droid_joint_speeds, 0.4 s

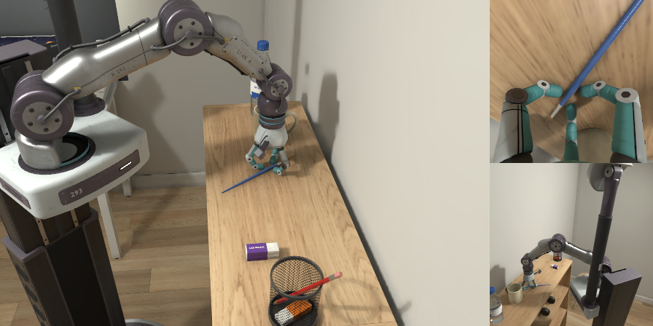R joints -58 60 75 45 -111, 301 386 1049, 0 0 -100, -98 19 0, 27, tips 0 -20 111, 17 10 111, -17 10 111. Torso joints 843. Camera 798 -318 1679, -52 63 -58, 77 63 0

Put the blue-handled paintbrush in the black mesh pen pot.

[0.00, 0.00, 0.00, 0.00, 0.00, 0.85, 0.000, 0.013, -0.002, -0.010, -0.006, -0.001, 0.010, -0.006, -0.002, 0.000]
